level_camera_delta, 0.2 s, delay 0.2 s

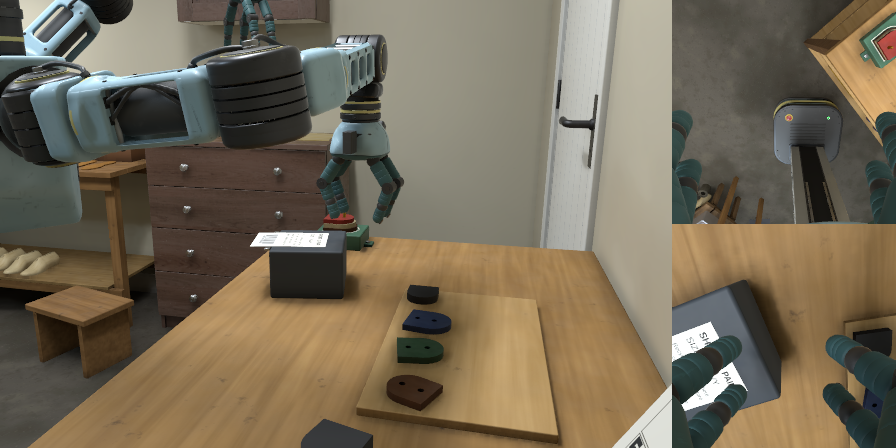R 36 209 885, 0 100 1, 92 0 -39, 52, tips 19 -34 131, 19 34 131, -19 35 131, -19 -34 131. L -179 -50 1290, 0 100 0, 57 0 -82, 112, tips 19 66 131, 19 -66 131, -19 -66 131, -19 66 131. Base. Camera 335, 0 25 97, 100 0 0

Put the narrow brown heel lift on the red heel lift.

R517501368498510500501t500500500i500501500m500500500 B500500500
